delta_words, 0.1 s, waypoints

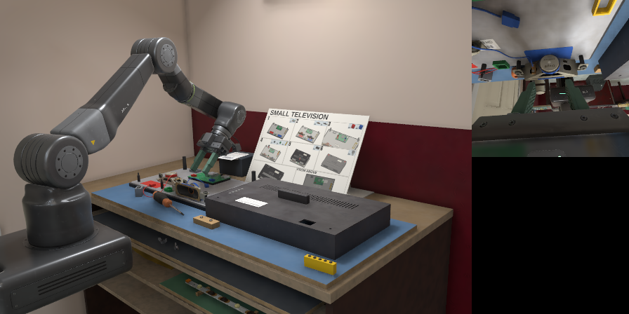R -132 366 1426, -50 71 -50, 70 0 -71, 49. Base. Camera 482, -1 23 97, 100 4 0

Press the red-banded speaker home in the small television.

R left 1 away 1 tipaway 0 B508542500
